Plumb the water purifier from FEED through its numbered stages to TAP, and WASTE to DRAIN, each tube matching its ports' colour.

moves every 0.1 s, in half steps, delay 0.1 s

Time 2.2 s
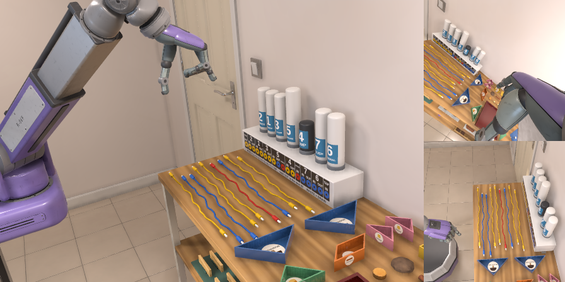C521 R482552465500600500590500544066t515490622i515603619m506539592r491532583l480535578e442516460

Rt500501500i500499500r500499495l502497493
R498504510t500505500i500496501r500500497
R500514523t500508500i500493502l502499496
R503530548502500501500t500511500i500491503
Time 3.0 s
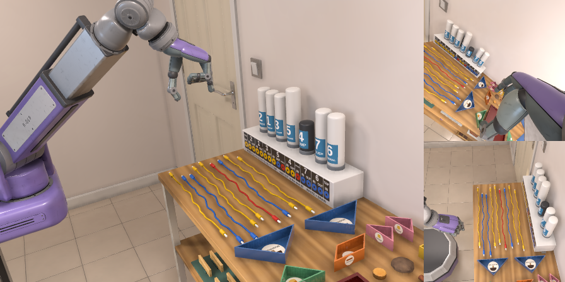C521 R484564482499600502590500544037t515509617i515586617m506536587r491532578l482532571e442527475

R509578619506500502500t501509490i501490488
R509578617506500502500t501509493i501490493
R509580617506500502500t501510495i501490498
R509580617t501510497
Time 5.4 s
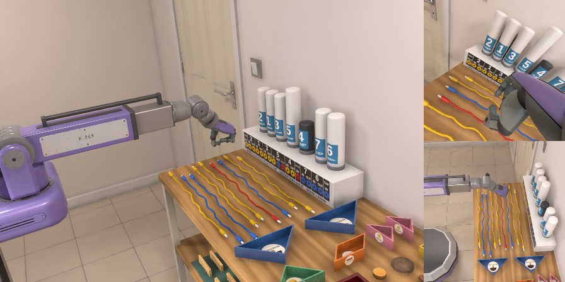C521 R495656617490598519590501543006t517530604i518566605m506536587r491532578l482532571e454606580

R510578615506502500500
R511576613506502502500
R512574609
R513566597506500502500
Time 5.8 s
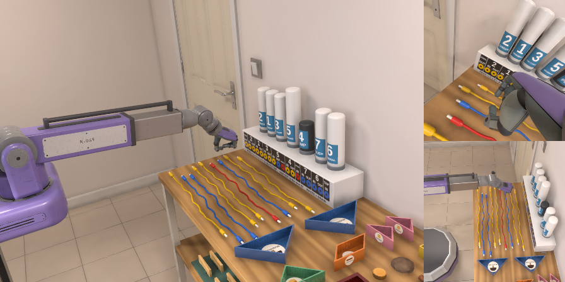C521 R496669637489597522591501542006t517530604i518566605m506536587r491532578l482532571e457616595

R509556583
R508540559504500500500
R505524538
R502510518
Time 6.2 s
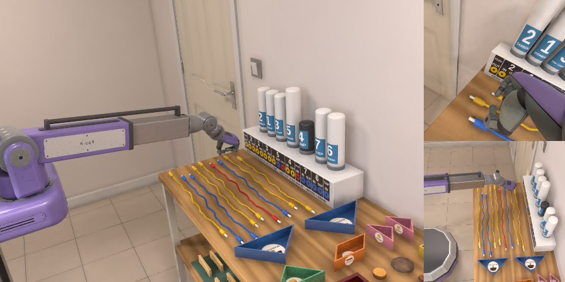C521 R498680653488596524591500542006t517530604i518566605m506536587r491532578l482532571e460628610

R500502504
hold
hold
hold
hold
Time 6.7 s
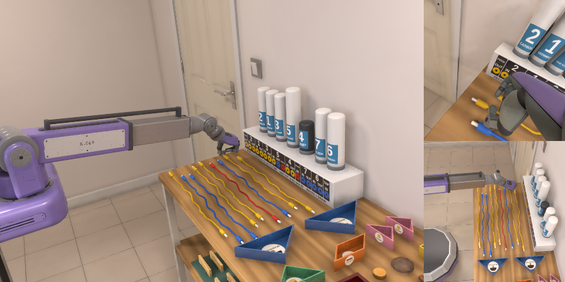C521 R498681654489596524591500542006t517530604i518566605m506536587r491532578l482532571e460629611

hold
R500496496
R500494496
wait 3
R496502500498504506500
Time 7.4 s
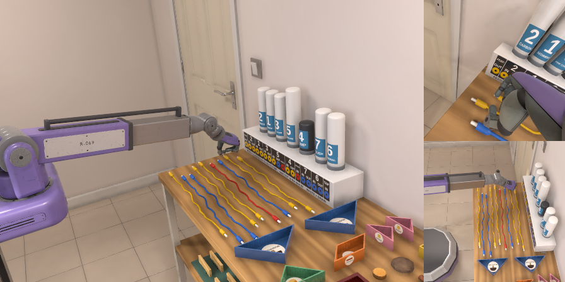C521 R498680653489596524591500542006t517530604i518566605m506536587r491532578l482532571e460628611

R492506505496510509500
R488514510494516517500
R484520513492520522500
R484524513491520524500
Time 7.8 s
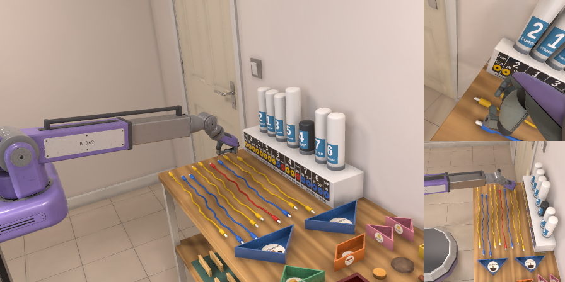C521 R496683655481596522594510534006t517530604i518566605m506536587r491532578l482532571e461628615

R487522512494516521500
R491520507495510513500
R495520502
R499520497
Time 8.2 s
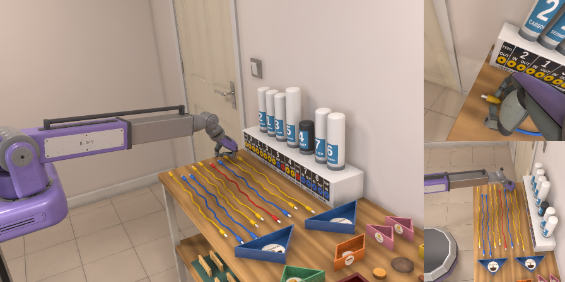C521 R494688657473594521594521526006t517530604i518566605m506536587r491532578l482532571e463631620

R500518496
R500514496
R499510497
hold
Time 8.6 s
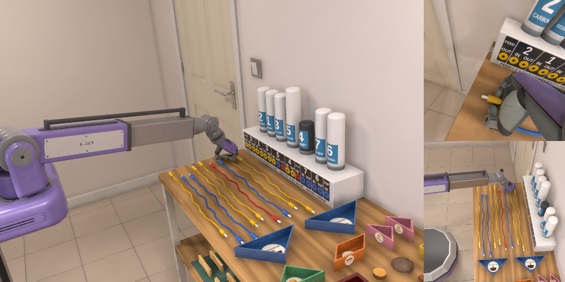C521 R494690657474594521594521526005t517530604i518564603m506536587r491532578l482532571e463633620

hold
Ri499503503
Ri498503504
Ri498504504
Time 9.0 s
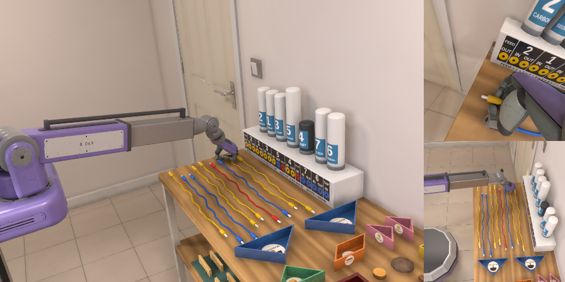C521 R494690657474594521594520526005t517530604i518564603m506536587r491532578l482532571e463633620

hold
Ri498505505
R497504497t500503500i500499502
Rt500505500i500497501
Ri500496500
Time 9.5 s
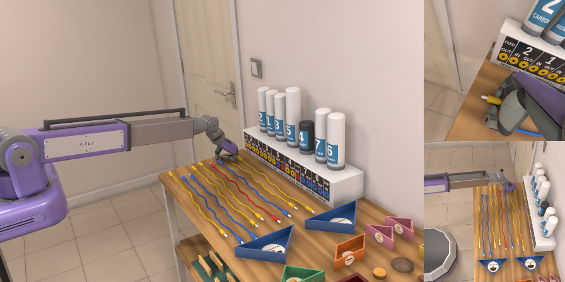C521 R494690657474594521594520526005t517530604i518564604m506536587r491532578l482532571e463633620

Rt500504500i500496500
Rt500499499i500501501
Rt501509494i501492496m500499497r500499498l501500498
Rt503520487i504483488m500498496r500499496l501499497
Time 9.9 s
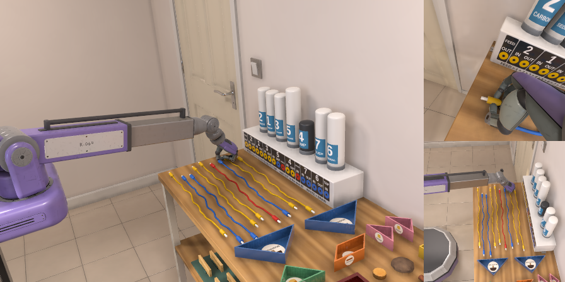C521 R494691657474594521594521526000t517533605i519559603m506536587r491532578l482532571e463633620

Rt504526482i506478482m500498496l502499496
Ri505480484m500498496r500499496l502499496
Rt503527479i505479484m501498496r500499496l502500496
Rm501499496r500499496l502500496
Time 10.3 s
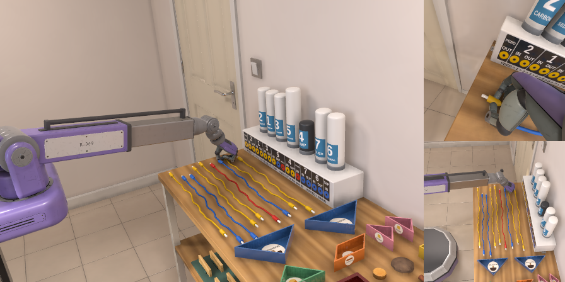C521 R494691657473594520594521526000t518535604i520556601m506534583r492531575l483531566e463633620

Rm500499496r500499496l501500496
Rm500499496r500499496l501499496
Rm500499496r500499496l500500497
Rt503526477m500499496r500499496l500500497
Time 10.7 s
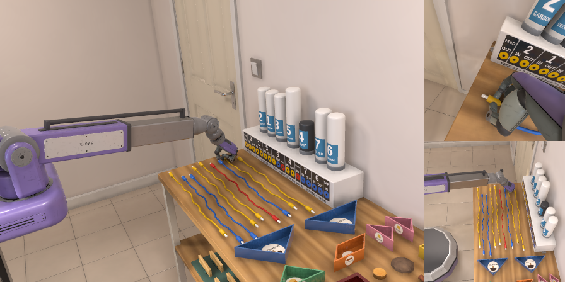C521 R494691657473594521594521526000t518536605i519557602m507532577r492529570l484530561e463633620

R500498500m500499496r500499496
R500494500m500500497r500500496l500501498
R500482500
R499468497m500501498r500500497
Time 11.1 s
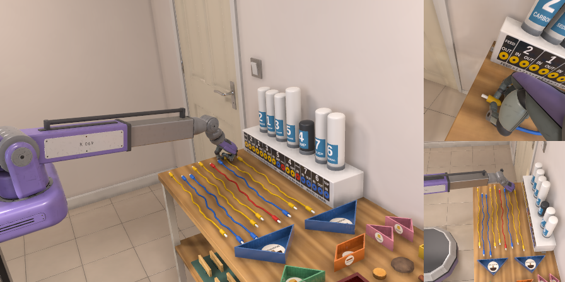C521 R494690657473594521594521526000t518537605i519557603m507531573r492528566l483531557e463632620

R498450495502504501500t502522481i504481486m500500497r500500497l501500499
R493438489503510499500t502518485i503484490m500500496r500500496l501500498
R488432481501520498500t501514489i502488494
R479432471501532498500t501513489i502489494m500500499
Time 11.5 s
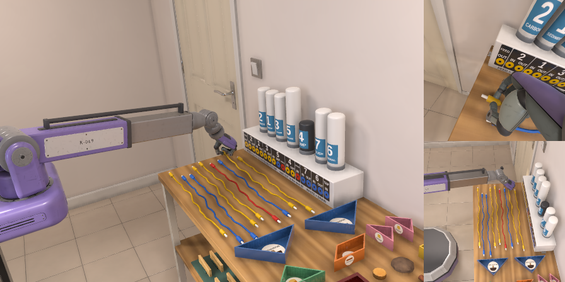C521 R493683657474594522595521523000t518537605i519558603m507532570r492528564l483531556e462626619

R472440462501546498500r500500499l500500501
R466450453500556496500t502516487i503485490m500501501l500500502
R463466450500560496500t502519485i504483488r500501500
R461478449499562497500t503521482i505481485
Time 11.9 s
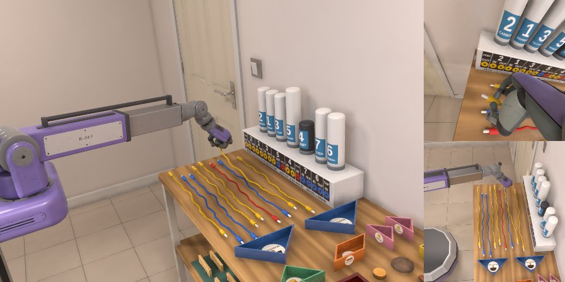C521 R488671649484594529598519492000t518537605i519558603m507532569r492528563l483531555e448616616

R463488450499564497500t503524480i505479484
R463496450497564497500t504526477i506478482l501500501
R463498450497564497500
R461500449497564497500t504526476
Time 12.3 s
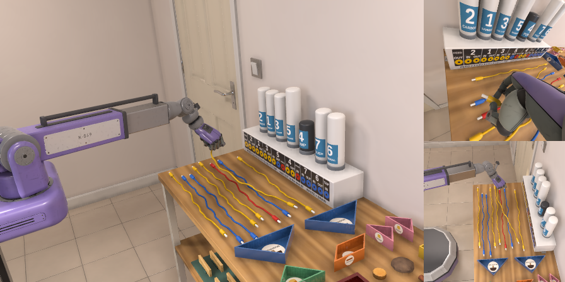C521 R483669641497595532589517458000t518537605i519557603m507533570r492529563l483531556e440615616

R465500452497558497500
R469500458496552499500
R476500467498542499500
R485500477497528501500
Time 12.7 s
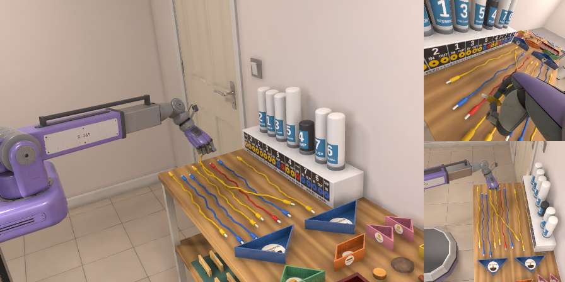C521 R477669632512595529567514427000t518537605i519557603m507533570r493529563l483531556e433615617

R492500486497516501500r499500499
R496498494t502522481i504481487
Rt501518485i503485491m500499498r499499498l500500499
Rt500514488i502489494
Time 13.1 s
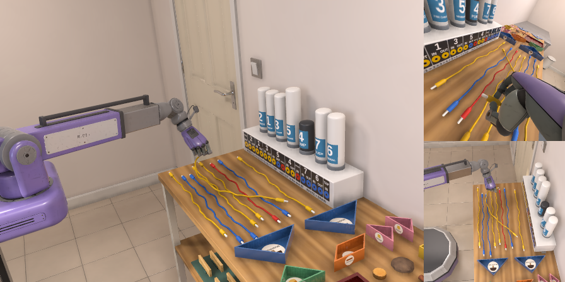C521 R475669630515595526556514418000t518537605i519557603m507533570r492529563l483531556e432615618

Rt501513489i502489494m500500499
Rm500500501l501500501
B501501500
Rr500501500l501500502 B508505500
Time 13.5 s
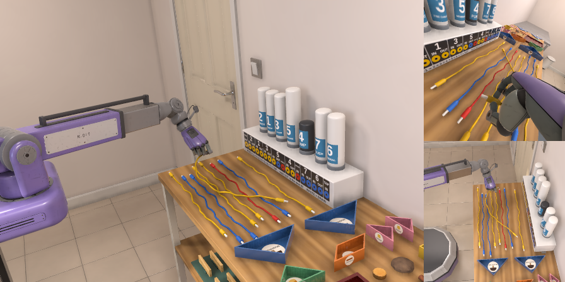C521 R475669630515595526556514418000t518537605i519558604m507532569r492528562l482531555e432615619

B520513500
B533522500
B543529499
B548532499
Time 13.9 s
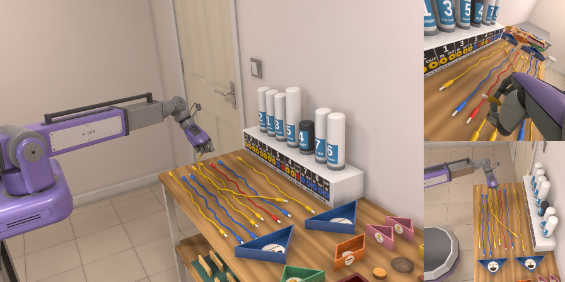C521 R479668636515595527556514418000t518537605i519558604m507532569r492529563l483531556e436615626

B548532500
B543529500
B535523500
B523515499
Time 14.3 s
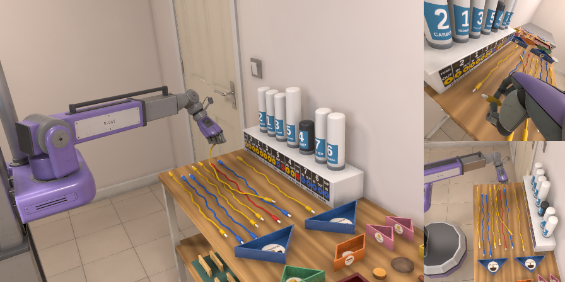C521 R491669657515595526556513418000t518536605i519558604m507532569r492529563l483531556e448615646

hold
hold
hold
hold
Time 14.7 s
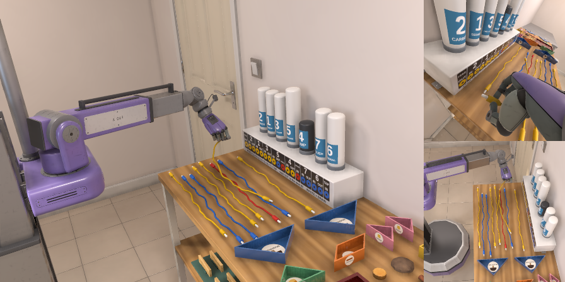C521 R494669663515595526556514418000t518536605i519558604m507532569r492529563l483531556e451615651

hold
hold
hold
hold
